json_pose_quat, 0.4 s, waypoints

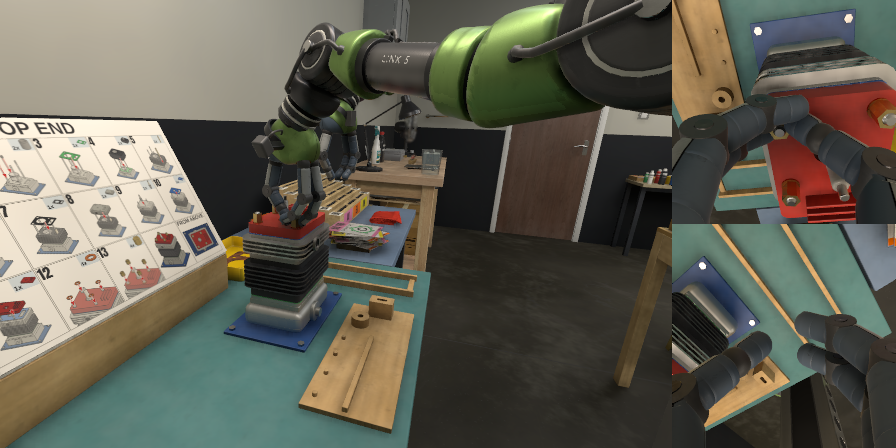R 538 -264 248, 0 0 -100, -44 -90 0, 15, tips 0 -17 145, 12 15 147, -12 16 147. L 513 -12 207, 0 0 -100, 99 -15 0, 0, tips 0 8 143, 12 6 140, -12 -12 146. Base. Camera 252 468 354, 35 -90 -27, -93 -37 4
{"right": {"position": [0.538, -0.264, 0.248], "rotation": [0.001, -0.975, 0.224, 0.001], "gripper": 0.015, "thumb": [0.000, -0.017, 0.145], "index": [0.012, 0.015, 0.147], "middle": [-0.012, 0.016, 0.147]}, "left": {"position": [0.513, -0.012, 0.207], "rotation": [0.002, -0.757, -0.653, 0.001], "gripper": 0.000, "thumb": [0.000, 0.008, 0.143], "index": [0.012, 0.006, 0.140], "middle": [-0.012, -0.012, 0.146]}, "base": [0.000, 0.000, 0.000]}

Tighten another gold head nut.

{"right": {"position": [0.539, -0.255, 0.248], "rotation": [-0.006, -0.978, 0.209, 0.012], "middle": [-0.012, 0.015, 0.147]}, "left": {"position": [0.512, -0.012, 0.209], "rotation": [-0.001, -0.789, -0.615, 0.002], "thumb": [0.000, 0.010, 0.143], "index": [0.012, 0.004, 0.140], "middle": [-0.012, -0.013, 0.146]}}
